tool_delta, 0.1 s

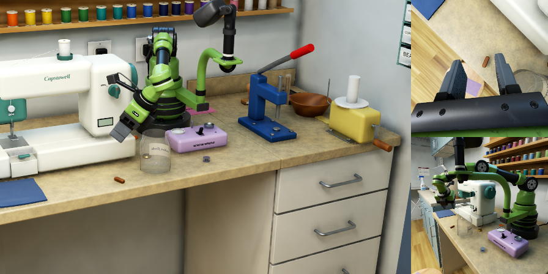R -193 633 1648, -58 81 11, 15 -2 99, 45. Camera 781, 1 36 93, 100 -4 0

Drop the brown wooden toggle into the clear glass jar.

R466501544493502513500
